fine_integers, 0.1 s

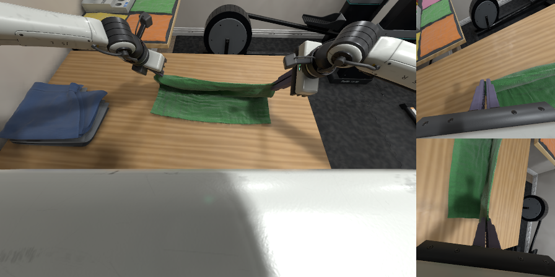R 553 -243 914, 48 13 -87, 88 -8 47, 3. L 642 192 901, 56 -4 -83, -29 -95 -14, 6. Base. Head 0 63. Camera 133 0 1323, 45 0 -89, 0 -100 0
55253,-24283,91416,20359,19516,6612,333,64174,19152,90070,-29134,4946,-9004,568,0,0,0,-5,10994

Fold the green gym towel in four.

53899,-24190,90406,20336,19484,6644,345,62242,19410,89517,-28769,5920,-8883,710,1,-1,0,-5,10980
